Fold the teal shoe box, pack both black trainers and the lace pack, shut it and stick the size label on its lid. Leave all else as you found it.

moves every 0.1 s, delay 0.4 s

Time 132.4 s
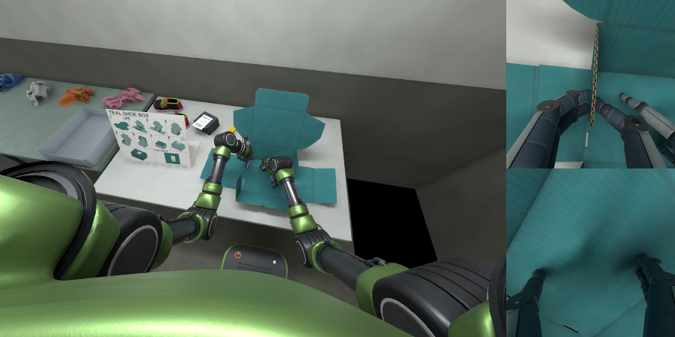C560 R521716362500600500556500417126t500425645i512574647m488574647e551654264 L491698380506595531598500480000t500508645i512493646m488493646e454655284

L499509494
L500506496
hold
hold
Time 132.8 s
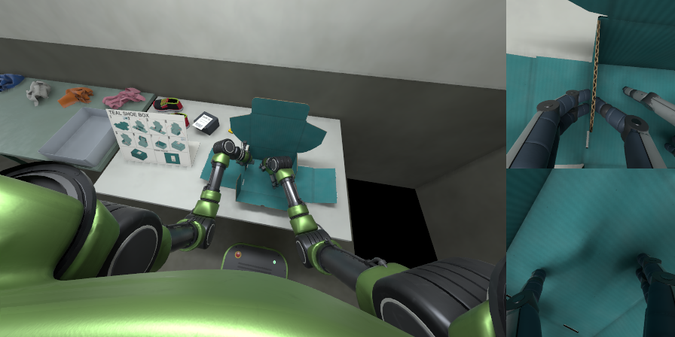C560 R521716363500600500556500417126t500425645i512574647m488574647e551654264 L490702376507594534598500480000t500508645i512493646m488493646e453656277

hold
R503499496t500508501i500491501m500491501 Lt500483492i500515494m500512494
R504489493t500513500i500487500m500487500 Lt500476486i500520489m500518490
R506472486501499500500 Lt500475485i500521489m500519490
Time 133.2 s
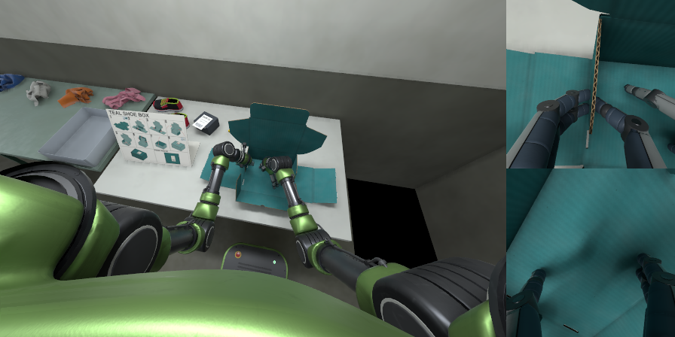C560 R521716363500600500556500417126t500425645i512574647m488574647e551654264 L490704375507594534598500480000t500508645i512493646m488493646e453657275

R506456478502497498500t500511499i500490499m500490499
R506447465504493496500t500511500i500489500m500489500 L500502499
R504448453505490494500t500512500i500489500m500489500
R501455444506487492500t500506501i500496501m500496501
R497464438507486491500t500518500i500487500m500487500
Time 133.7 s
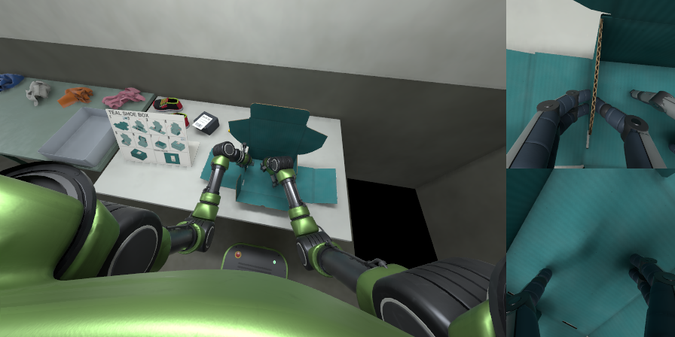C560 R522712360500600500556500417109t500436646i512562647m488562647e552655261 L490704375507594534598500480000t500507645i512494646m488493646e452657274

R491478433508485491500t500501500i500500499m500500499
R485490430508485492500t500511499i500491499m500491499
R481501428509484492500t500496500i500501500m500501500
R479508429509484492500t500497500
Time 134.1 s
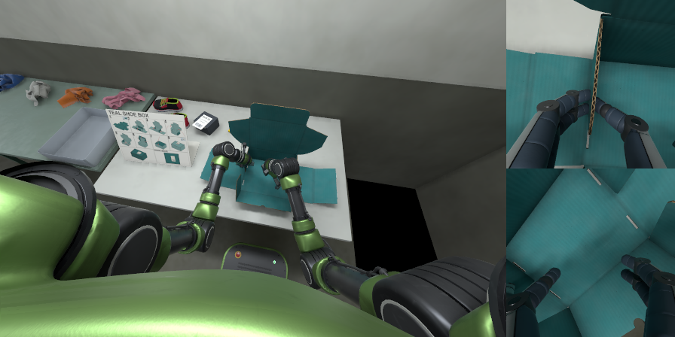C560 R524695347506600506564501423087t500448646i512552647m488551647e554658248 L490704375507594534598500480000t500507644i512494646m488493646e452657275

R480518435510485492500t500495500
R481527447510485493500
R485534466509487495500
R490535485507490496500
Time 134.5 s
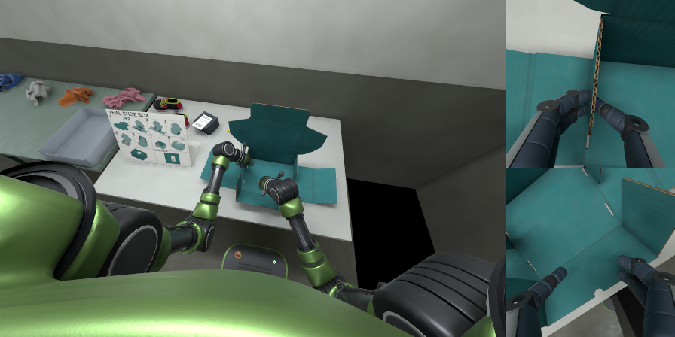C560 R520690324514597518577501436071t500456646i512545646m488545646e562658227 L490704375507594534598500480000t500507644i512494646m488493646e453657275

R496525504505494497500
R500512517
R503499524501498500500
R505491526 L500502500500499500500
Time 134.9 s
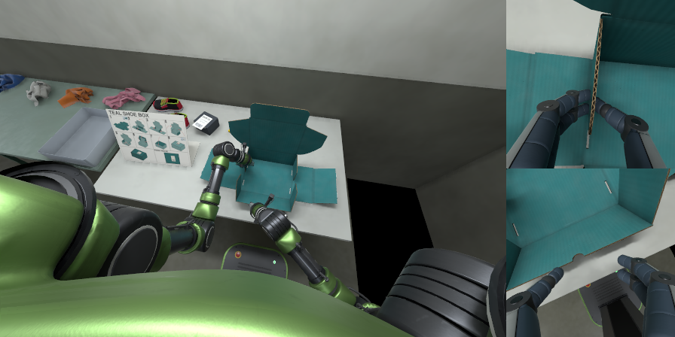C560 R513698306518593533587500451078t500452646i512547647m488547647e577654216 L490704375507594534598500480000t500507644i512494646m488493646e452657275

R505485526
R505482526 L500502499502500500500
R505482526 L500503498506500499500
R506483526t500499500 L499503498510500498500
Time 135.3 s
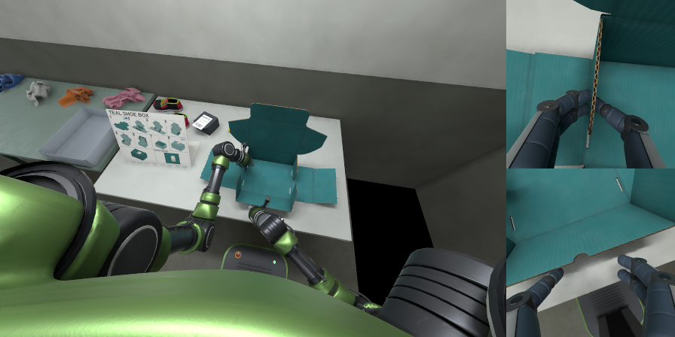C560 R513704309519591538590500456078t500452646i512547647m488547647e576655216 L490704375507594534598500480000t500507644i512494646m488493646e452657275

R505486526 L500504497515500497500
R505488525 L499503497517500497500
R504492522 L499503497515500497500
R503494516 L499502498512500498500
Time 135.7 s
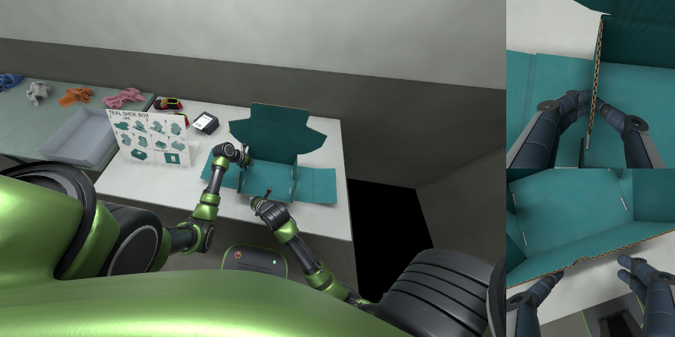C560 R514698318518591538590500457078t500452646i512547647m488547647e570656219 L490704375507593537598500481000t500507644i512494646m488493646e452657274

R502497509
Rt500497499 L500502498504500499500t500476486i500523488
hold
hold
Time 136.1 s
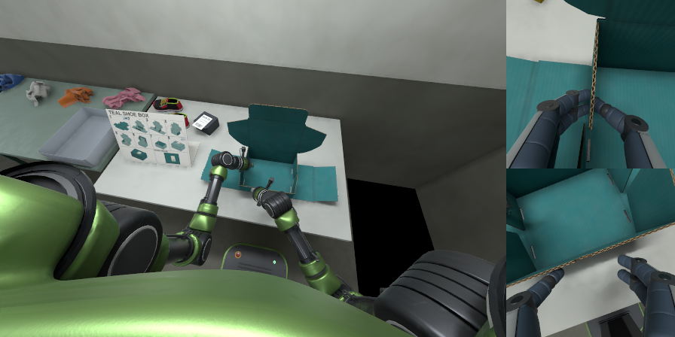C560 R516694327518591538590500457077t500453646i512547647m488547647e565658224 L490704375510585552598500481000t500507644i512493647m488494645e450658264

Rt500496500
hold
R501500500501500500500 L500501498502500500500
R502500501501499500500 L500502498505499499500
